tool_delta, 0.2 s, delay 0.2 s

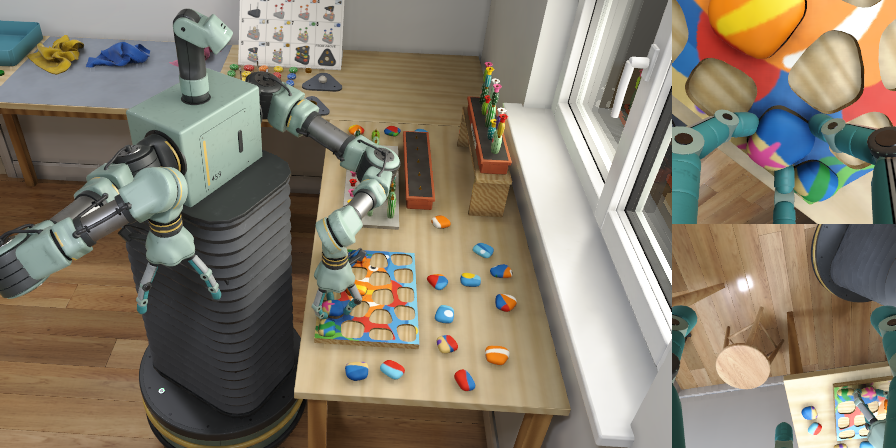R -294 919 931, 0 100 0, 69 0 73, 142, tips 0 -82 147, 71 41 147, -71 41 147. L 22 1147 1098, 0 100 0, 96 0 -26, 47, tips 0 31 146, 28 -15 146, -27 -15 146. Base. Camera 1181, 2 63 78, 100 -2 0

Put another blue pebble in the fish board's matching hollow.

R500500500 L500500500500500500504t500502500i501499500m499499500 B500500500
